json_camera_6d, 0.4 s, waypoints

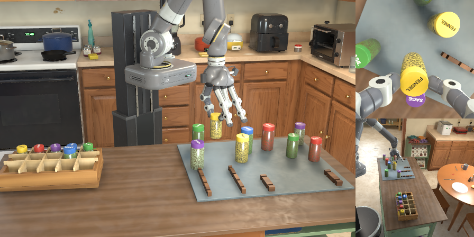R 137 -18 1399, 3 95 31, 57 24 -78, 33, tips 0 -30 175, 30 108 170, 0 26 177, -30 103 172. Base. Camera 660, 0 -94 -35
{"arm": {"position": [0.137, -0.018, 1.399], "rotation": [0.819, -0.199, 0.538, 0.573, 0.238, -0.784], "gripper": 0.033, "thumb": [0.000, -0.030, 0.175], "index": [0.030, 0.108, 0.170], "middle": [0.000, 0.026, 0.177], "ring": [-0.030, 0.103, 0.172]}, "base": [0.000, 0.000, 0.000]}

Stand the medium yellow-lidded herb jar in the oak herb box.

{"arm": {"position": [0.017, -0.037, 1.369], "rotation": [0.799, -0.209, 0.564, 0.601, 0.237, -0.763], "gripper": 0.018, "thumb": [0.000, -0.015, 0.170], "index": [0.030, 0.107, 0.170], "middle": [0.000, 0.005, 0.169], "ring": [-0.030, 0.095, 0.176]}, "base": [0.000, 0.000, 0.000]}
